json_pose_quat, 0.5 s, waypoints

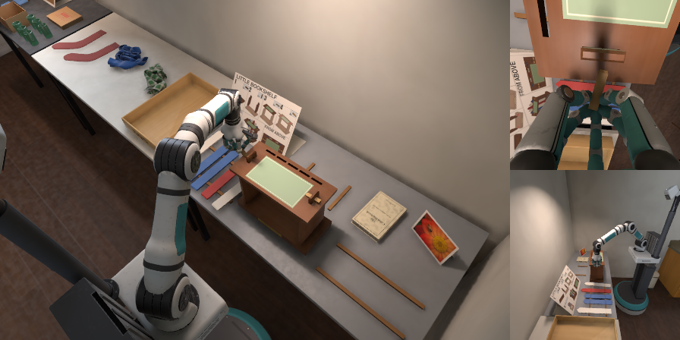R 633 311 296, 0 0 -100, -65 76 0, 10, tips 0 -19 146, 17 -1 144, 6 9 142, -4 9 142, -12 -1 143. Base. Camera 57 -441 1365, 40 46 -79, 67 -73 -9
{"arm": {"position": [0.633, 0.311, 0.296], "rotation": [0.002, 0.348, -0.937, -0.002], "gripper": 0.010, "thumb": [0.000, -0.019, 0.146], "index": [0.017, -0.001, 0.144], "middle": [0.006, 0.009, 0.142], "ring": [-0.004, 0.009, 0.142], "little": [-0.012, -0.001, 0.143]}, "base": [0.000, 0.000, 0.000]}

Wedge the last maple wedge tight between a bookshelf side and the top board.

{"arm": {"position": [0.630, 0.309, 0.296], "rotation": [0.001, 0.382, -0.924, 0.003], "gripper": 0.000, "thumb": [0.001, -0.005, 0.138], "index": [0.007, -0.010, 0.141], "middle": [0.004, 0.007, 0.141], "ring": [-0.004, 0.004, 0.139], "little": [-0.006, -0.002, 0.139]}}
